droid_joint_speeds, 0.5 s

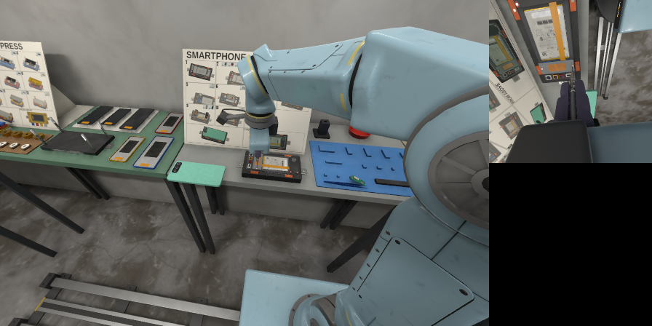R joints -22 5 12 103 -27 87 94, 388 212 99, 1 -1 -100, -100 -10 0, 7. Torso joints 258. Base. Head 8 46. Camera 19 196 427, 69 10 -72, 14 -99 0

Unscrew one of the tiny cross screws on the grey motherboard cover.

[0.08, 0.00, 0.10, 0.00, -0.01, -0.01, -1.83, 1.00, 0.000, 0.000, 0.000, 0.000, 0.00, 0.00]
